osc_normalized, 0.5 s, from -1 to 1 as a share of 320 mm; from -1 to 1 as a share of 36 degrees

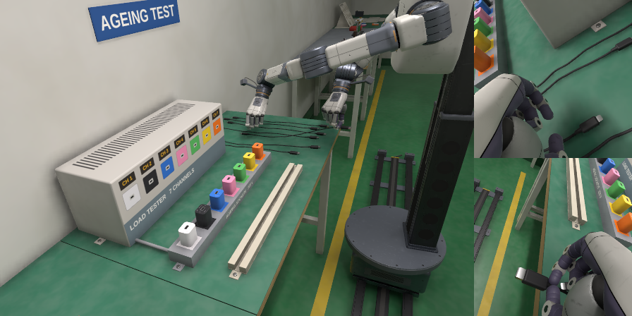R 301 175 79, -11 5 -99, 40 92 0, 0, tips 16 38 107, 20 52 108, 7 45 63, -10 43 56, -22 42 51. L 663 136 36, 12 -1 -99, -9 -100 0, 9, tips 17 -30 106, 18 -64 108, 6 -43 74, -10 -40 66, -21 -39 60. Base. Camera 273 1365 608, 31 -82 -49, -94 -32 -7

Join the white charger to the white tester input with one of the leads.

[0.000, 0.000, 0.000, 0.000, 0.000, 0.000, 1.00, 0.000, 0.000, 0.000, 0.000, 0.000, 0.000, 0.000, 0.000, 0.000, 0.000, 0.000, 0.000, 0.000, 0.000, 0.000, 0.036, -0.013, -0.113, -0.009, -0.008, 0.066, 0.80, 0.000, 0.000, 0.000, 0.000, 0.000, 0.000, 0.000, 0.000, 0.000, 0.000, 0.000, 0.000, 0.000, 0.000, 0.000, 0.000, 0.000, 0.000]
